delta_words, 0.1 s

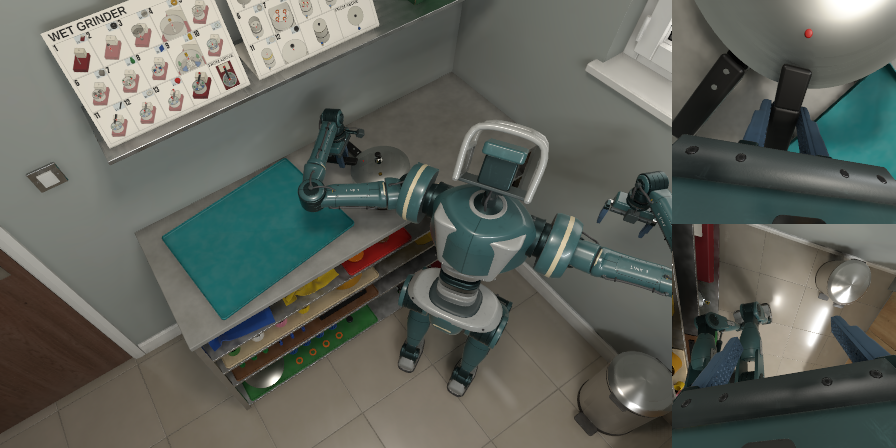R 783 1304 840, 0 100 0, 87 0 -49, 110. L -68 1368 1215, 13 99 -5, -35 0 -94, 32. Base. Camera 1498, -6 82 56, 100 7 0

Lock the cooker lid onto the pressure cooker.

R right 0 L right 6 near 2 tipright 1 close 32 B500500500
